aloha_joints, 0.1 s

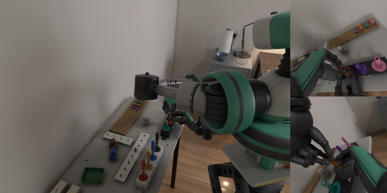R joints 26 4 -74 77 115 43 -2, 457 201 73, 45 87 -21, 89 -46 1, 7, tips 17 35 124, 24 58 125, 7 58 125, -11 43 56, -22 42 51. L joints 83 40 -101 105 53 -103 140, 459 202 112, -1 0 -100, -31 -95 0, 2, tips 14 -39 124, 23 -55 125, 5 -56 125, -10 -42 56, -22 -42 50. Torso joints 293. Base. Camera -469 573 840, 82 -20 -54, -24 -97 0
[1.448, 0.704, -1.765, 1.836, 0.928, -1.804, 2.444, 0.02, 0.014, -0.039, 0.124, 0.023, -0.055, 0.125, 0.005, -0.056, 0.125, -0.010, -0.042, 0.056, -0.022, -0.042, 0.050, 0.460, 0.078, -1.298, 1.338, 2.012, 0.747, -0.043, 0.08, 0.017, 0.035, 0.124, 0.024, 0.058, 0.125, 0.007, 0.058, 0.125, -0.011, 0.043, 0.056, -0.022, 0.042, 0.051, 0.293, 0.000, 0.000, 0.000]

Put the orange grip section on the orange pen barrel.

[1.518, 0.835, -1.870, 1.999, 0.769, -1.582, 2.139, 0.00, 0.015, -0.053, 0.119, 0.022, -0.048, 0.123, 0.005, -0.049, 0.121, -0.010, -0.042, 0.057, -0.022, -0.042, 0.050, 0.460, 0.078, -1.297, 1.338, 2.013, 0.747, -0.042, 0.00, 0.020, 0.062, 0.113, 0.022, 0.046, 0.120, 0.005, 0.044, 0.118, -0.011, 0.043, 0.055, -0.022, 0.041, 0.051, 0.294, 0.000, 0.000, 0.000]
